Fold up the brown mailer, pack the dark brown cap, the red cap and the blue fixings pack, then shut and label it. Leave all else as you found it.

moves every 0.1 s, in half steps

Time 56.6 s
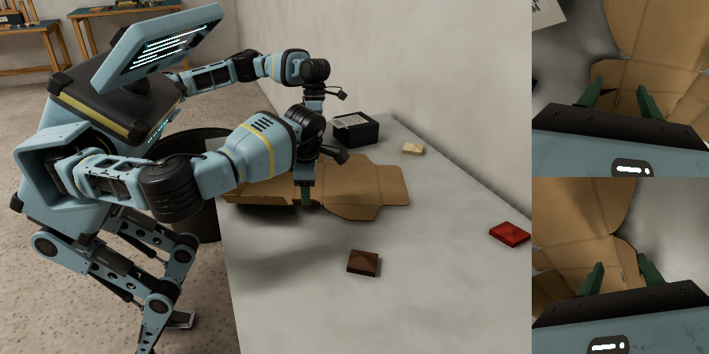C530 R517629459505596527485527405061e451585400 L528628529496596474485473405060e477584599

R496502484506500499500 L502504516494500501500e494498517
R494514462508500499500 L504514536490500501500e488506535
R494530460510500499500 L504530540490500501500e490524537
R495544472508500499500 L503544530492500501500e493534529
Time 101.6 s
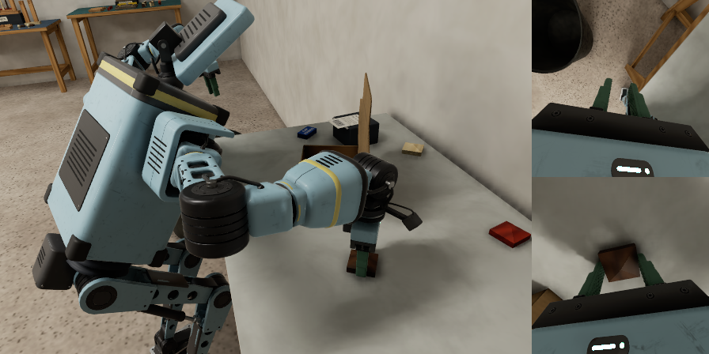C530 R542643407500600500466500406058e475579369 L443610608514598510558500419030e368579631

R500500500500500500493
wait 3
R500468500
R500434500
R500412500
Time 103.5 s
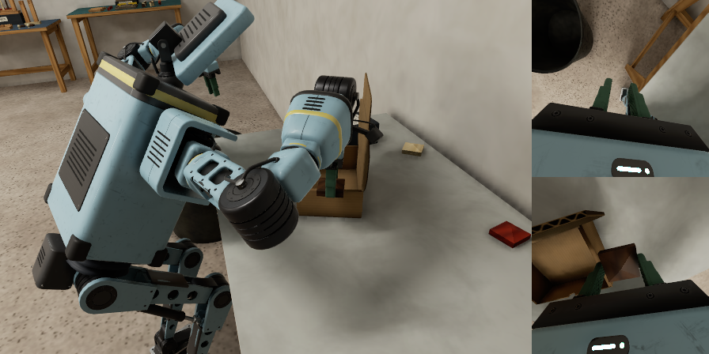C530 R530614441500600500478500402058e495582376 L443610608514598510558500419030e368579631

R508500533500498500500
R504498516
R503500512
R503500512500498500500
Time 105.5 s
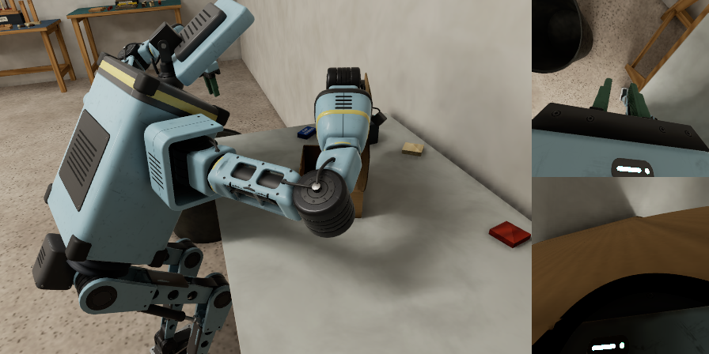C530 R538618464500600500484500401058e519595396 L443610608514599510558500419030e368579631

R503592510
R500602500
R498586498
R500556498500500500511
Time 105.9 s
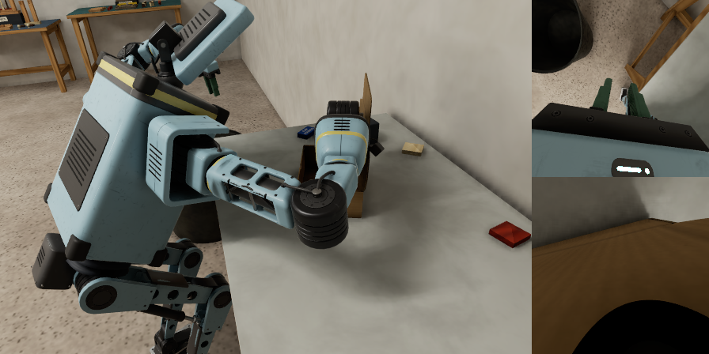C530 R539638466500600500484500401058e516598393 L443610608514598510558500419030e367578631

R500526500
hold
R500500500
R500500500
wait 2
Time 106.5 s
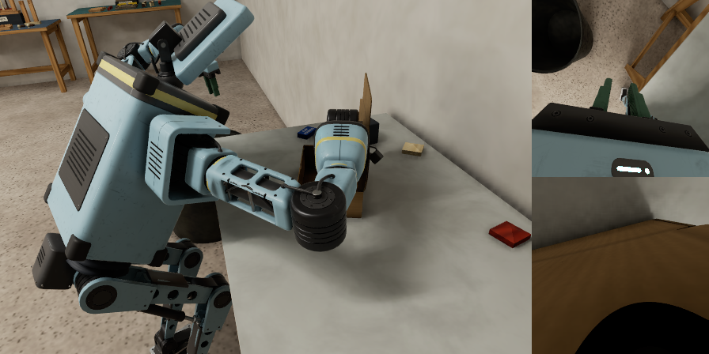C530 R539642466500600500484500401069e516599392 L443610608514598510558500419030e367578631

R500468500500496498500
R500434500501494494500
R500412500501492492500
R500406500501490492500
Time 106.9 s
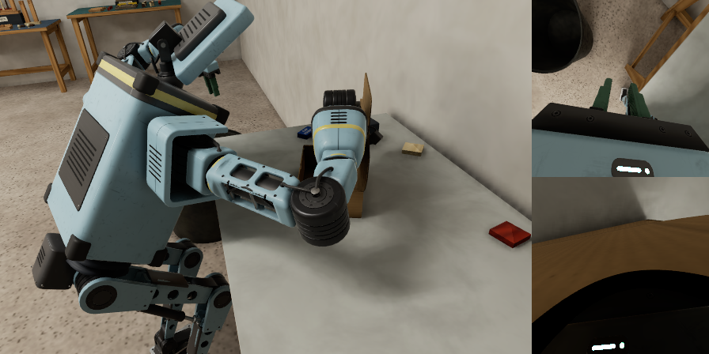C530 R539627465505600501489501401069e517597393 L443610608514598510558500419030e367578631

R499410494501490492500
R496422482501490492500
R487452453501490492500
R480482424501492490500
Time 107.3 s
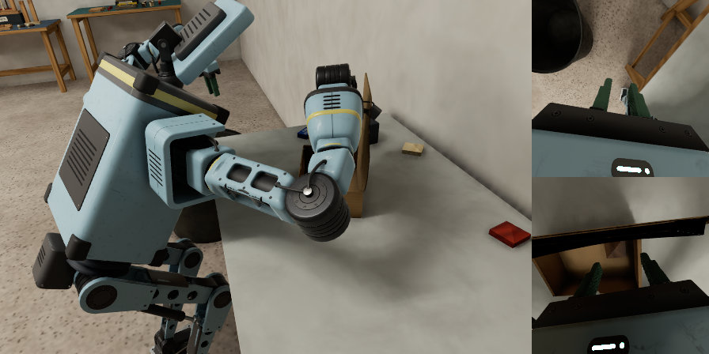C530 R537613458512599502496503400069e515594392 L443610608514598510558500419030e367578631

R474498404503492490500
R471502398503490492500e382490408
R471502398501490492500
R473502398501490490500
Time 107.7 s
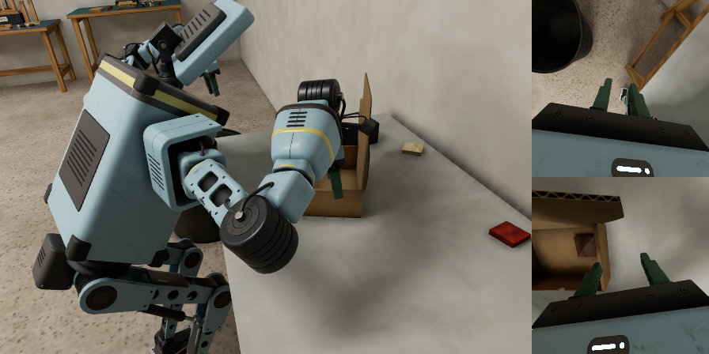C530 R530614436519598505504504400069e490591373 L443610608514598510558500419030e367579631

R473504396501490490500e352492445
R477504398503488490500e355502461
R500502407503488490500
R528502425501490488500
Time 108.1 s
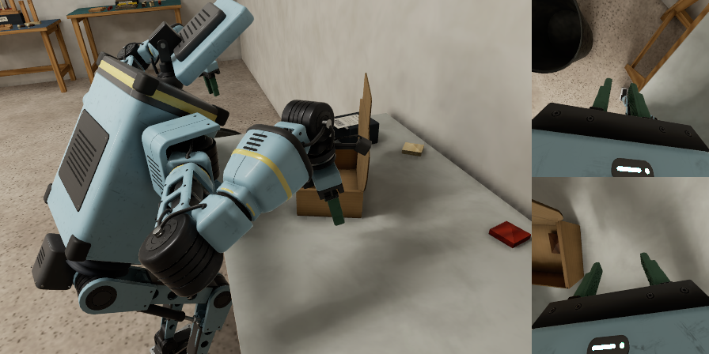C530 R527614417525596508512505401069e461592365 L443610607514598510558500419030e367579631

R563502447501490488500
R589502465501488490500
R604502477501490490500e559502508
R609502485501490488512e566502511
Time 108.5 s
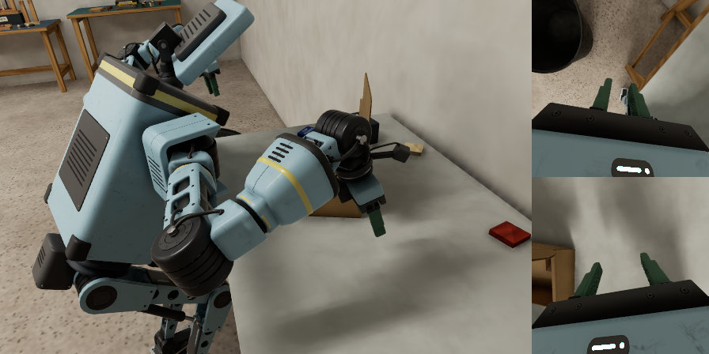C530 R547614408533594512521505402069e465593365 L443610608514598510558500419030e367579631

R610504495501490488500e570502515
R609508503501490490500
R610510511501490488500
R611512519501490488500
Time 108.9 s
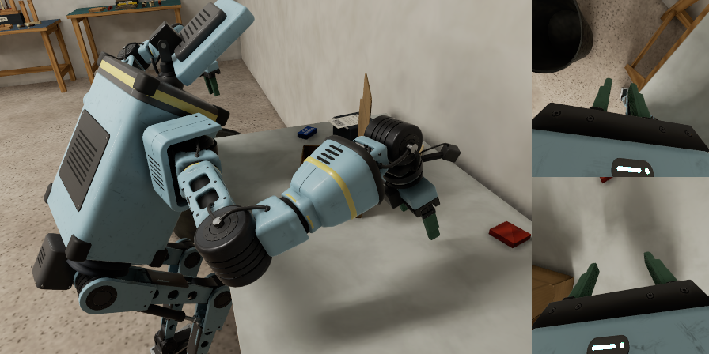C530 R571616408539591516529504404081e480593369 L443610608514598510558500419030e367579631

R609514523501490488500
R607514525501490488500
R607514525501490488500
R605514525503490490500
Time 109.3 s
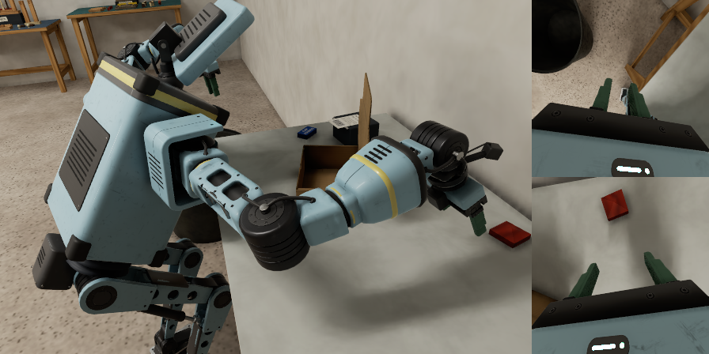C530 R594619412545587520537502407081e496593376 L443610608514598510558500419030e368579631

R603514525503490490500
R599514524501492490500
R589512523501492490500
R577510520501494490500
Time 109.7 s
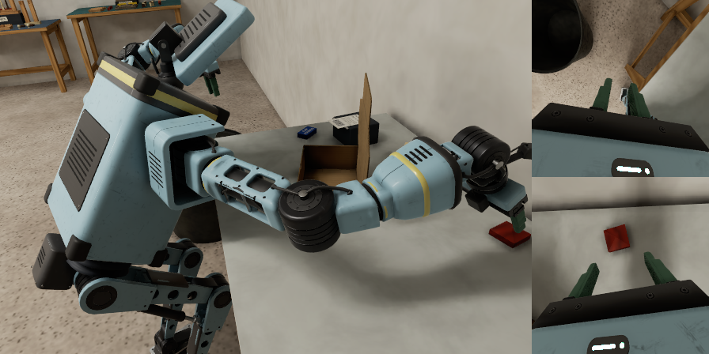C530 R614622416549584524543501410081e511595388 L443610608514598510558500419030e367579631

R546506513
hold
hold
hold
